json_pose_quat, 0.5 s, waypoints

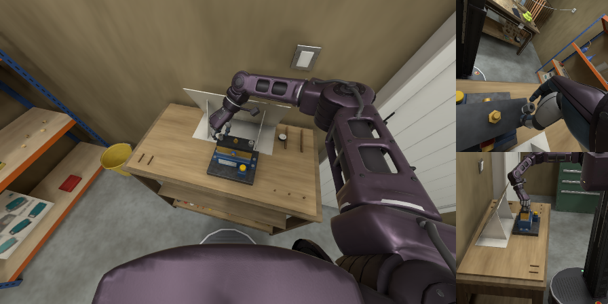R 487 26 197, 0 0 -100, -51 86 0, 18, tips 13 18 104, 12 61 105, 6 37 63, -9 33 55, -18 32 49. Base. Head 0 57. Camera 122 -2 652, 54 0 -84, 0 -100 0
{"arm": {"position": [0.487, 0.026, 0.197], "rotation": [0.001, -0.263, 0.965, 0.000], "gripper": 0.018, "thumb": [0.013, 0.018, 0.104], "index": [0.012, 0.061, 0.105], "middle": [0.006, 0.037, 0.063], "ring": [-0.009, 0.033, 0.055], "little": [-0.018, 0.032, 0.049]}, "base": [0.000, 0.000, 0.000], "head": [0.001, 0.997]}

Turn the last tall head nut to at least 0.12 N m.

{"arm": {"position": [0.490, 0.025, 0.197], "rotation": [0.001, -0.259, 0.966, -0.001], "gripper": 0.012, "thumb": [0.013, 0.023, 0.104], "index": [0.012, 0.057, 0.105], "little": [-0.018, 0.032, 0.050]}, "base": [0.000, -0.001, 0.000], "head": [-0.017, 0.989]}
